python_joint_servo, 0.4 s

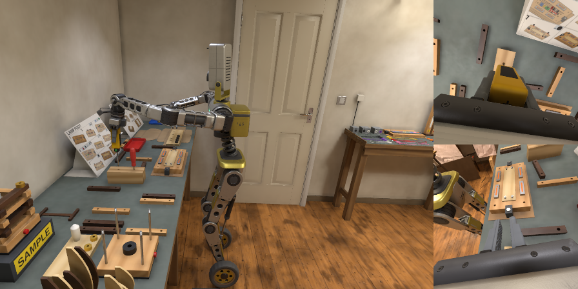R joints 39 88 -55 96 -35 79 -101, 340 -325 157, -7 83 -55, 100 9 0, 17. L joints 100 24 -90 52 91 -91 26, 618 207 249, 15 0 -99, -4 -100 0, 42. Torso joints 460. Base. Camera 227 1566 742, -10 -93 -35, -99 9 5
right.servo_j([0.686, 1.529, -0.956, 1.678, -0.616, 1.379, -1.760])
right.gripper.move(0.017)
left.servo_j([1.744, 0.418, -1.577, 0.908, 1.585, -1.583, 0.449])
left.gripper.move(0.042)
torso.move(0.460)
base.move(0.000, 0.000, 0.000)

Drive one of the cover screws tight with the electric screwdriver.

right.servo_j([0.681, 1.526, -0.960, 1.675, -0.617, 1.373, -1.768])
left.servo_j([1.820, 0.392, -1.543, 1.022, 1.635, -1.657, 0.446])
left.gripper.move(0.031)
torso.move(0.463)
